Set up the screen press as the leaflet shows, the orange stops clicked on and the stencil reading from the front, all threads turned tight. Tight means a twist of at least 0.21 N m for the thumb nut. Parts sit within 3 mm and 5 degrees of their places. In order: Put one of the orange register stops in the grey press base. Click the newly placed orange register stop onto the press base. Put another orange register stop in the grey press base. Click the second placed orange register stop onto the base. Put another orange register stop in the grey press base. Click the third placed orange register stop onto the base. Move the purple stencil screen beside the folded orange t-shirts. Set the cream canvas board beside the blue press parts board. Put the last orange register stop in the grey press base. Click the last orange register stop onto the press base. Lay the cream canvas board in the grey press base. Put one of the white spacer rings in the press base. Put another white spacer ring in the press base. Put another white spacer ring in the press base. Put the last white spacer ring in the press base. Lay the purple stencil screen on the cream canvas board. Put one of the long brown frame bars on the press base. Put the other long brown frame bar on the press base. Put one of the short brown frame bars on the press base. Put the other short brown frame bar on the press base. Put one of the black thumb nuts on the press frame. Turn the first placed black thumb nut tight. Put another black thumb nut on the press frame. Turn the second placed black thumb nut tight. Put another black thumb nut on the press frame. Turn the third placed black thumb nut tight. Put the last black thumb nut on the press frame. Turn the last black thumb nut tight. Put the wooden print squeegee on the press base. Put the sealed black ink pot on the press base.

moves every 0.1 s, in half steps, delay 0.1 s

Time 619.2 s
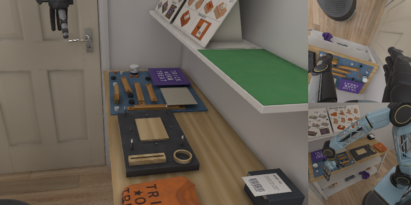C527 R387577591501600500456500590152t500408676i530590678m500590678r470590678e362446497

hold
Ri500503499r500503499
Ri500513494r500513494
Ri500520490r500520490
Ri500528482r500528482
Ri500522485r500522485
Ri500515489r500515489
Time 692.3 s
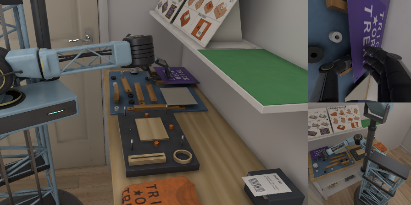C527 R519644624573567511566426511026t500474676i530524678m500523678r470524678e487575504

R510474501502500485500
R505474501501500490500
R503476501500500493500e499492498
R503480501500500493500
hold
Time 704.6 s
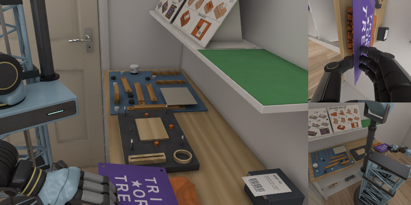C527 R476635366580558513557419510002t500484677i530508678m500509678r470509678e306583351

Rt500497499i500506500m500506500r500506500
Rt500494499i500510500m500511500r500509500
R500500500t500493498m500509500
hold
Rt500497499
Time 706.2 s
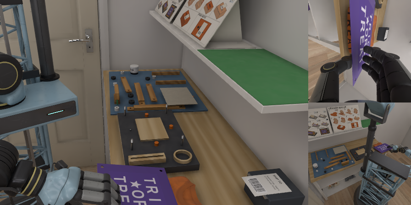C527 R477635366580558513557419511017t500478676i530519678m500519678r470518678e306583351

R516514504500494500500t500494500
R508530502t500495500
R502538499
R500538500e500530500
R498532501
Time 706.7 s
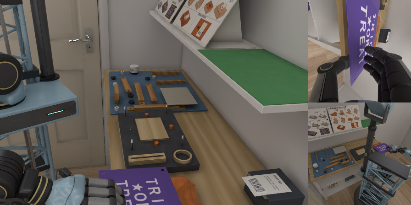C527 R479642366580558516557419512029t500471676i530523678m500524678r470524678e309586350

R493522500t500501500
R482512497
R464504494t500502500
R453500491t500503500e455502529
R453498491e454510532
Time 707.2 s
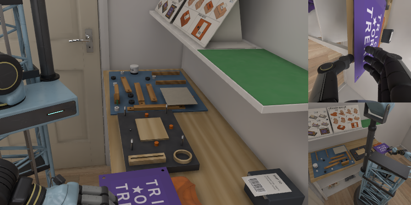C527 R473646365580558516557419512029t500472676i530523678m500524678r470524678e305589352

R463496492e464504526
R474492495e474496518
R486492499e487496510
R496494500
hold
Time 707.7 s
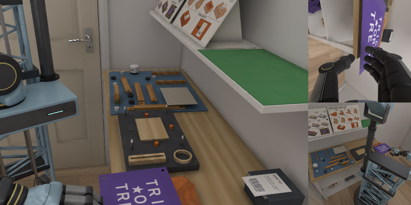C527 R466644364580558516557419512026t500474676i530523678m500524678r470524678e296590358

hold
hold
R503486501t500496500i500505500m500504500r500504500
R510470501t500493500i500508500m500508500r500507500
R524452509t500489500i500511500m500511500r500510500e522462482
R539442523498498501500t500488500i500512500m500512500r500511500e538448473
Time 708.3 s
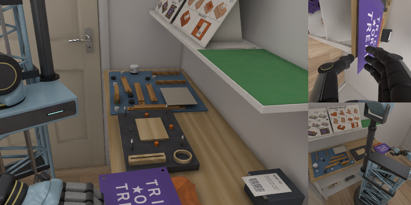C527 R467641364580558516557419512032t500471676i530527678m500527678r470527678e297587357

R556442548492494502500t500488500i500512500m500512500r500512500e565430461
R570452575486492504500t500488500i500512500m500512500r500512500e592424452
R577470594484490505500t500488500i500512500m500512500r500512500e604440448
R575488602482488506500t500487500i500512500m500512500r500512500e617468447
R572498601482486506500t500487500i500512500m500512500r500512500e624488450
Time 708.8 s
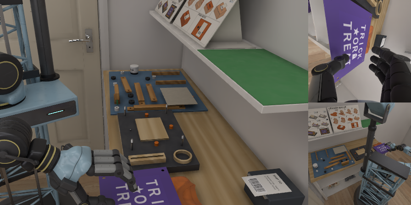C527 R482628379577562515558422522066t500455676i530544678m500544678r470544678e316570347

R568500599482486506500t500487500i500512500m500512500r500512500e629494456
R561500599482488506500t500487500i500512500m500512500r500512500e631498462
R557500596484488505500t500487500i500512500m500512500r500512500
R551502598484486505500t500487500i500512500m500512500r500512500
R546502601482484506500t500487500i500511500m500512500r500512500
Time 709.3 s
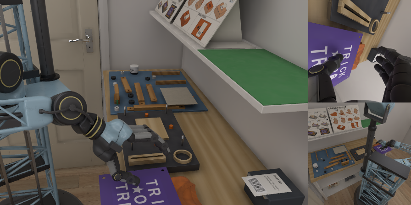C527 R500628406572568513558430541101t500437676i530562678m500562678r470562678e352568336

R541500604482484506500t500487500i500511500m500511500r500512500
R536500604482484506500t500488500i500511500m500511500r500512500e645468514
R530502605484484507500t500489500i500512500m500511500r500511500e644464524
R523500605482482508500t500491501i500511500m500511500r500511500e638454532
R516500609482480508500t500489500i500511500m500511500e635452543
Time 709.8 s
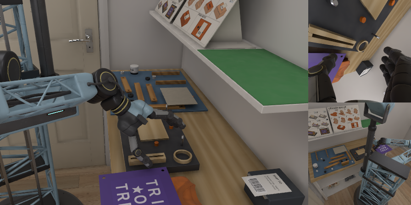C527 R510629434566574512555442560137t500419676i530580678m500580678r470580678e391558338

R510500610482480508500r500507500e633456551
R501502618485480509500t500498501e629456561
R495500624487482510500t500508504e625458570
R493502618487484510500t500507504e619462576
R493502609487482510500t500502501e610462583
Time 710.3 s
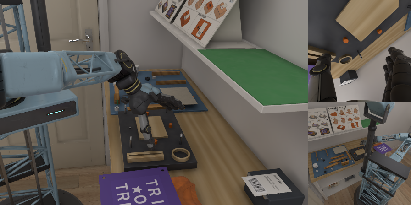C527 R512629464558581510544459580152t500405675i530591678m500591678r470591678e426545354

R492500607487480510500e600466587
R492500607486480511500e596472592
R493502609486478511500e593476598
R496502611486478508500e588480601
R501500611486478508500e582488603
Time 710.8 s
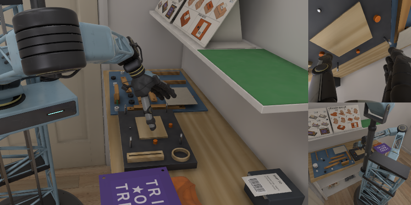C527 R509630493549587508531474592152t500407676i530591678m500591678r470591678e453536379

R508500612487476510500e575492607
R514502613487476510500e572500609
R520502616487476510500e568508611
R524502618489474509500e561514610
R529500620489474509500e556518613
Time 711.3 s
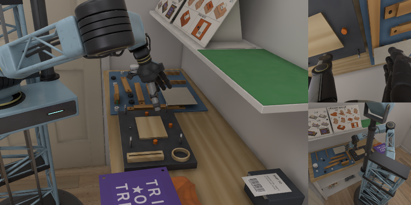C527 R511630524540591506512489599152t500407676i530591678m500591678r470591678e474535409

R532500621489476509500e551526614
R532502616490476511500e543528612
R529508604492478510500e534530601
R524514583494482506500e525528581
R517522560497488502500e518526557
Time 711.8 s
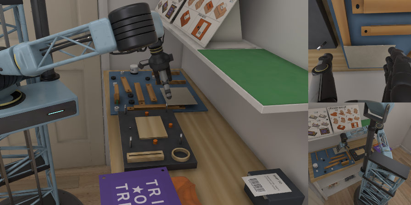C527 R519631555530595504490499599152t500407676i530591678m500591678r470591678e486542440

R510524529500494500500
R502522508
R500514500
R500508500
hold
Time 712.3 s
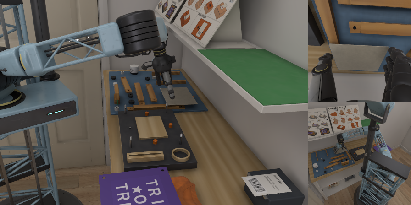C527 R522637563528596504484501599152t500407676i530591678m500591678r470591678e489546448

hold
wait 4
R499500498
hold
R499498498
hold
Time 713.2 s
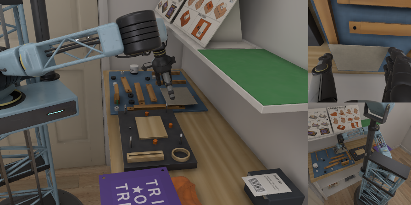C527 R522637563528596504484500599152t500407676i530591678m500591678r470591678e489546448

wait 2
Rt500494497i500506497m500506497r500506497
Rt500484490i500516491m500516491r500516491
Rt500477483i500522486m500524484r500522486
Rt500477482i500521486m500522484r500521486
Ri500515489m500515489r500515489
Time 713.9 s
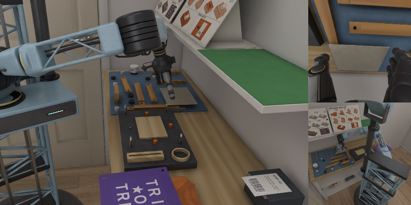C527 R522637563528596504484500599152t500396669i530604671m500604671r470604671e489546448

Rt500491492
hold
hold
Re503510498
Re509530495
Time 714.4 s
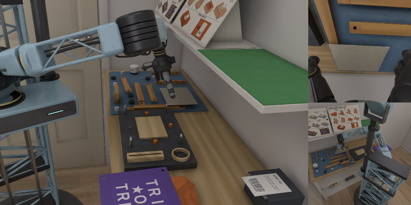C527 R522637563528596504484500599152t500381656i530618661m500619660r470618661e489546448

Re512546493
R500500500e513554490
Re512554493
Re511556496
Re510554497
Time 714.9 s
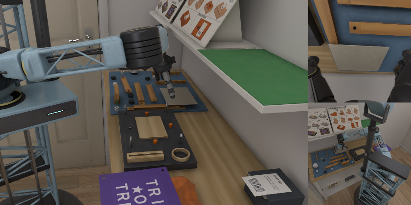C527 R521637563528596504484500599152t500380656i530618660m500619660r470618660e492558446

Re509556495
Re508558498
Re506556499
Re505554504
R498500501e504554502
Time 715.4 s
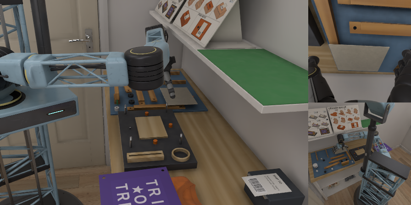C527 R522637563528596504484500599152t500380656i530618660m500619660r470618660e494573444

Re503556505
hold
hold
hold
hold
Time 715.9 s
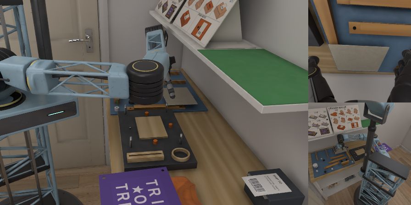C527 R521637563528596504484500599152t500380656i530618660m500619660r470618660e495583445

hold
R502492499498498501500
R502486499
R502504499499500503500
R500526500500500504500
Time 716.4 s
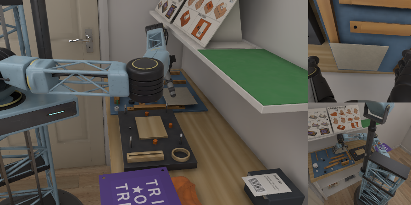C527 R522636563528596504483501599152t500380656i530618660m500619660r470618660e495582446

R500530500
R500520500
R500510500
R500506500
hold
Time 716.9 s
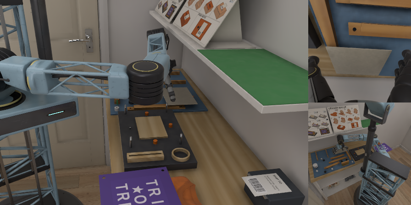C527 R522641563526597504483501599152t500380656i530618660m500619660r470618660e495584445

hold
hold
R499504498499500505500
R498510497497500511500e499574514
R499522498496500516500
R501534497494502525500e501530521
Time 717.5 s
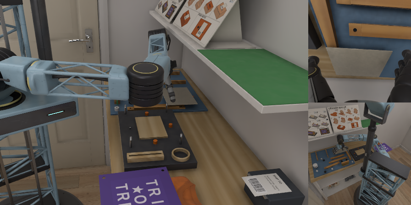C527 R522642563522597503483501599152t500380656i530618660m500619660r470618660e495589446

R502522499494502525500e503482521
R503508501495500524500e502484520
R503506501498500515500
R500506500498500508500
R497506499
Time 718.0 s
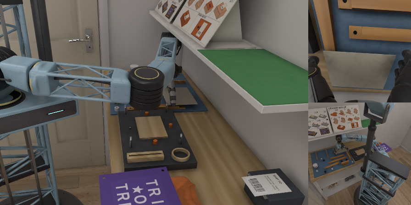C527 R522647563502600498483502599152t500380656i530618660m500619660r470618660e495591451

R500506500
hold
hold
Rt500502502i500498501m500498501r500498501
Rt500506505i500494503m500494503r500494503
Rt500509508i500491505m500490505r500491505
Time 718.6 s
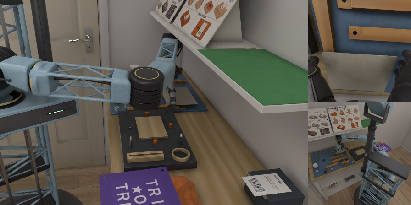C527 R522649563501600498483503599152t500380656i530618661m500618660r470618661e495592452

Rt500511510i500489507m500489507r500489507
Rt500501501i500500499m500501500r500500499
Rt500504502i500499500m500499500r500498501
Rt500506503i500499500m500497501r500497501
Rt500508505i500496503m500495502r500495503
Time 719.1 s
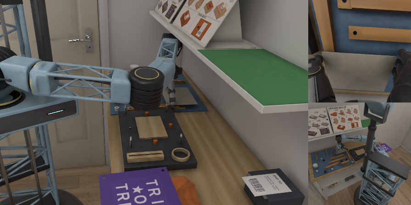C527 R522649563501600497483503599152t500388663i530610665m500611665r470611664e495592452

hold
hold
Rt500507504i500498501m500496503r500495503
Rm500495503
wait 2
R500492500502500499500
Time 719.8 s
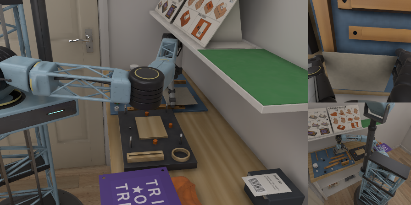C527 R522649563501600497483503599152t500390664i530605668m500610665r470610665e495592452

R500486500502500496500
R497486499503500486500
R495488503505500474500e498486478
R487474529506500471500e501480502
R479462559505500474500e504472537
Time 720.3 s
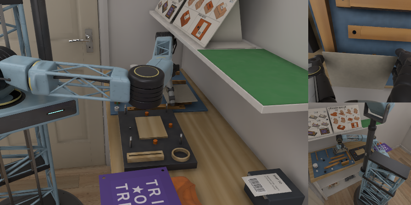C527 R522646564514599501484502599152t500390664i530605668m500610665r470609665e495589449

R473470591502500485500e506476576
R469484609e503486603
R467496617499500503500e497496616
R467500617e491498617
R466500615499498503500e486498613
